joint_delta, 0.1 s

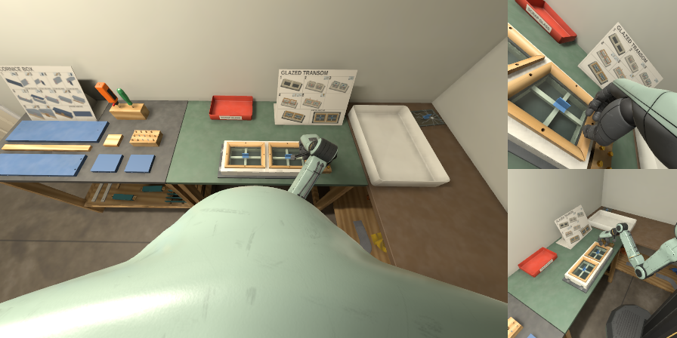R joints 35 11 113 16 -86 -32, 556 -249 107, 4 -12 -99, 100 -1 4, 18, tips 19 37 148, 30 74 150, 8 75 149, -13 48 80. Torso joints 693. Base. Head 0 62. Camera 94 0 814, 47 0 -88, 0 -100 0

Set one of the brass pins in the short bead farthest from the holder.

R541506482519510457501t500499501i500500500m500500500r500501500 B500500500
